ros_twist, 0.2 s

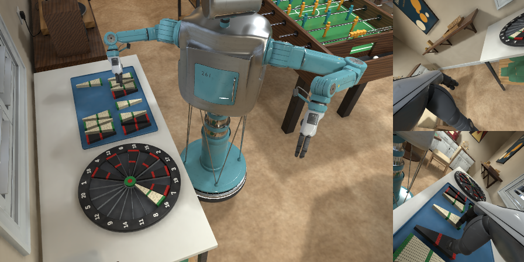R 86 -528 94, 0 1 -100, 86 51 0, 22, tips 15 21 125, 15 73 125, 7 44 74. L 353 399 271, 0 0 -100, -100 0 0, 96, tips 15 12 123, 21 -106 124, 4 -106 125. Base. Camera 1184 243 1149, -64 -20 -74, -32 95 3

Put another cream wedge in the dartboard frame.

right_twist: {linear: {x: -0.247, y: -0.142, z: -0.034}, angular: {x: -0.02, y: -0.03, z: 0.34}}
right_gripper: {position: 0.021}
right_thumb: {thumb_x: 0.000, thumb_y: 0.000, thumb_z: 0.000}
right_index: {index_x: 0.000, index_y: 0.000, index_z: 0.000}
right_middle: {middle_x: 0.000, middle_y: 0.000, middle_z: 0.000}
left_twist: {linear: {x: 0.000, y: 0.000, z: 0.000}, angular: {x: 0.00, y: 0.00, z: 0.00}}
left_gripper: {position: 0.096}
left_thumb: {thumb_x: 0.000, thumb_y: 0.000, thumb_z: 0.000}
left_index: {index_x: 0.000, index_y: 0.000, index_z: 0.000}
left_middle: {middle_x: 0.000, middle_y: 0.000, middle_z: 0.000}
cmd_vel: {linear: {x: 0.000, y: 0.000}, angular: {z: 0.00}}
